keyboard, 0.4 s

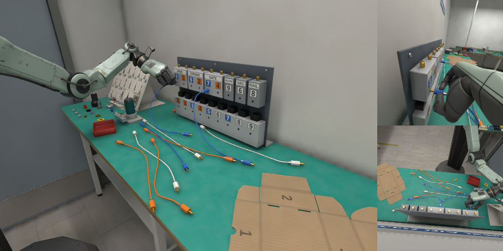R -93 266 1083, 52 84 15, 52 -17 -84, 2, tips 22 40 129, 24 68 130, 8 54 76, -14 51 67. Base. Camera 1194, -2 41 91, 100 5 0

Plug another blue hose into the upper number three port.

> d3 r1 w4 x2 thumb 0 2 -1 index 0 -2 -1
